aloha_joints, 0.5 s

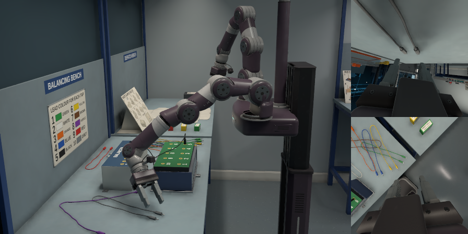R joints 60 -2 14 127 14 28 -36, 243 -451 331, 21 -14 -97, -57 -82 0, 50. L joints 16 82 29 20 134 -78 136, 451 466 54, -48 59 -65, -77 -64 -1, 49. Torso joints 849. Base. Camera 207 1727 696, 12 -96 -24, -99 -12 -2
[0.286, 1.432, 0.509, 0.357, 2.343, -1.357, 2.374, 0.52, 1.045, -0.030, 0.247, 2.210, 0.237, 0.494, -0.628, 0.53, 0.849, 0.000, 0.000, 0.000]

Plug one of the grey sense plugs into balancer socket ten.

[0.281, 1.436, 0.545, 0.365, 2.328, -1.319, 2.402, 0.31, 1.045, -0.030, 0.247, 2.210, 0.237, 0.494, -0.628, 0.53, 0.849, 0.000, 0.000, 0.000]
